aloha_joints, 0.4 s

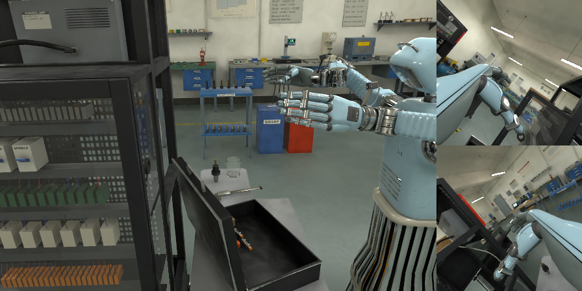R joints 101 88 -67 142 -144 103 -12, 498 -250 626, 90 37 -22, 40 -91 10, 108, tips 16 23 126, 25 155 127, 7 155 127, -11 156 122, -28 156 103. L joints -62 117 82 143 11 -79 173, 478 247 638, 85 -52 -10, -53 -78 -34, 108, tips 16 -23 126, 25 -155 127, 7 -155 127, -11 -156 122, -28 -156 103. Torso joints 503. Camera 593 987 817, 10 -93 -37, -100 -10 -2
[-1.089, 2.038, 1.429, 2.493, 0.199, -1.378, 3.014, 1.00, 0.016, -0.023, 0.126, 0.025, -0.155, 0.127, 0.007, -0.155, 0.127, -0.011, -0.156, 0.122, -0.028, -0.156, 0.103, 1.759, 1.539, -1.172, 2.481, -2.511, 1.789, -0.208, 1.00, 0.016, 0.023, 0.126, 0.025, 0.155, 0.127, 0.007, 0.155, 0.127, -0.011, 0.156, 0.122, -0.028, 0.156, 0.103, 0.503]

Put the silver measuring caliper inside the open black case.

[-1.012, 2.023, 1.376, 2.514, 0.205, -1.387, 3.017, 1.00, 0.016, -0.023, 0.126, 0.025, -0.155, 0.127, 0.007, -0.155, 0.127, -0.011, -0.156, 0.122, -0.028, -0.156, 0.103, 1.657, 1.529, -1.024, 2.497, -2.518, 1.830, -0.247, 1.00, 0.016, 0.023, 0.126, 0.025, 0.155, 0.127, 0.007, 0.155, 0.127, -0.011, 0.156, 0.122, -0.028, 0.156, 0.103, 0.458]
